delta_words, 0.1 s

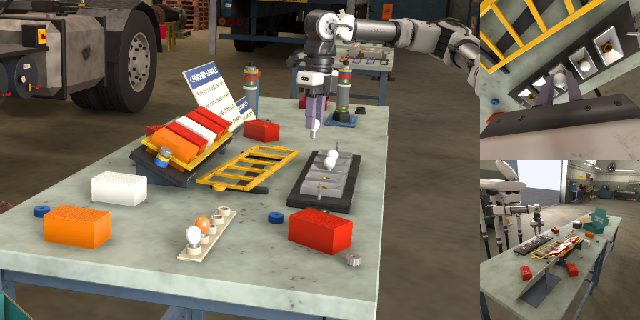R 186 295 1502, -1 100 0, 60 1 80, 24. Base. Camera 427, 1 25 97, 100 -4 0

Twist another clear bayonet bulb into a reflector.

R right 29 down 9 away 44 ccw 3 close 6 B500500500
